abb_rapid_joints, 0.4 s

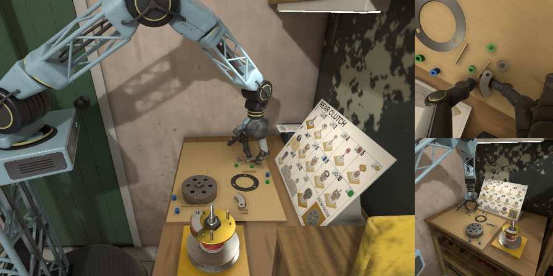R joints 26 54 28 88 -33 45 -83, 805 -91 35, 1 1 -100, -16 99 0, 33, tips 0 -30 176, 30 125 157, 0 27 178, -30 123 159. Torso joints 530. Camera 329 -831 570, 31 83 -46, 93 -37 -4
MoveAbsJ [25.7,54.5,28.3,88.5,-32.5,44.7,-83.2], vmax, fine, tool0;
g_MoveTo 33.4;
Set_thumb [0.0,-29.7,175.7];
Set_index [30.3,124.6,157.0];
Set_middle [0.0,27.0,178.0];
Set_ring [-30.3,122.9,158.7];
Set_torso [530.2];

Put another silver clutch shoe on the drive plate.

g_MoveTo 20.4;
Set_thumb [0.0,-23.5,175.7];
Set_index [30.3,124.6,157.3];
Set_middle [0.0,20.2,178.0];
Set_ring [-30.3,124.8,157.1];
